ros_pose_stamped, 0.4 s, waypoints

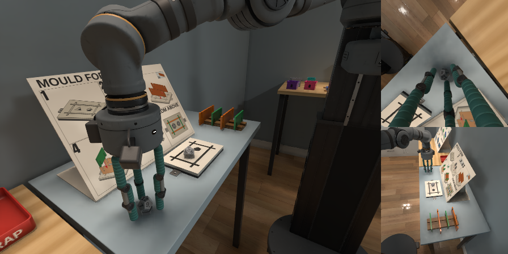R 584 -418 25, 0 0 -100, 100 1 0, 45. Camera 768 -179 307, -77 -51 -39, -54 84 -3
pose: {position: {x: 0.5844, y: -0.4182, z: 0.0252}, orientation: {x: -0.705, y: -0.709, z: -0.001, w: 0.000}}
gripper: {position: 0.0450}

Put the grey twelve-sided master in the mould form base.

pose: {position: {x: 0.5843, y: -0.4181, z: 0.0252}, orientation: {x: -0.705, y: -0.709, z: -0.001, w: 0.000}}
gripper: {position: 0.0220}
